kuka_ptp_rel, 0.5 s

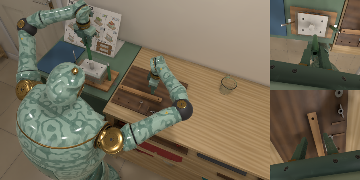R joints 116 39 -103 95 -111 103 101, 533 -202 110, -1 0 -100, -98 -18 1, 42. L joints 138 39 -96 95 -108 132 12, 464 196 308, -1 0 -100, 3 -100 0, 19. Torso joints 260. Base. Camera -176 -486 1123, 51 30 -81, 53 -85 2

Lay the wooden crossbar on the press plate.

R: PTP_REL {A1 0.02, A2 -0.04, A3 0.01, A4 0.02, A5 -0.01, A6 0.02, A7 0.05}
L: PTP_REL {A1 1.28, A2 1.36, A3 -1.11, A4 -0.95, A5 -0.23, A6 0.89, A7 -3.27}
L: GRIP(0.0)
